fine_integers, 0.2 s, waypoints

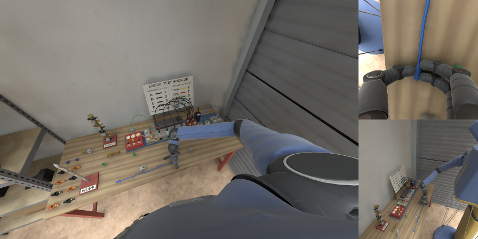R 525 -121 -6, 0 0 -100, 100 3 0, 7, tips 0 -17 158, 15 12 160, -15 13 160. Base. Camera 130 -32 1012, 62 -21 -75, -33 -94 0
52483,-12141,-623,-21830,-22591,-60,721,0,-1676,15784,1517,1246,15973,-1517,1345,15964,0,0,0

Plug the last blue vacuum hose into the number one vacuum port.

52399,-12155,-355,-21864,-22544,-60,0,0,-157,14916,1517,64,15296,-1517,99,15280,-5,0,0
